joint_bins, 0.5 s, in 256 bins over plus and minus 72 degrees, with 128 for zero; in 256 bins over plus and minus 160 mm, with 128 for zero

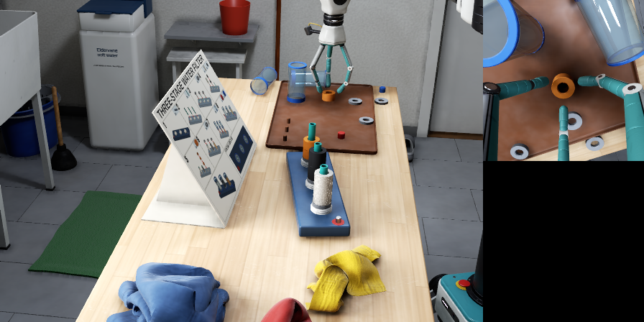R joints 93 95 -89 104 -91 89 -9, 393 -503 864, 0 0 -100, -95 -31 0, 52, tips 0 -33 200, 28 16 200, -28 17 200. Torso joints 280. Base. Camera 1021 1439 1642, -16 -88 -46, -98 18 0

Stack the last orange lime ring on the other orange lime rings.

126 128 127 128 127 124 128 77 128 128 128 128 128 128 128 128 128 128 128 128 128
